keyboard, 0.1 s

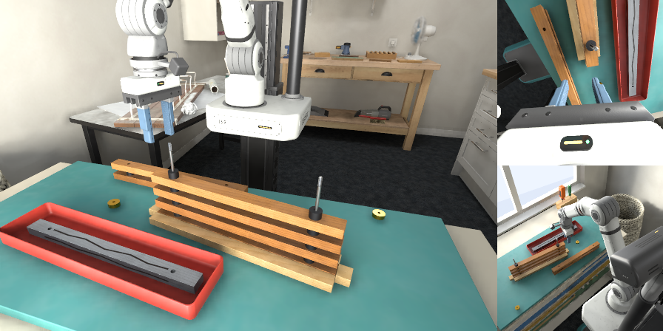R -191 217 578, 0 100 0, -54 0 -84, 46. Base. Camera 429, 0 45 89, 100 -1 0

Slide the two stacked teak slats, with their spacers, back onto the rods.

> a10 f13 w16 q2
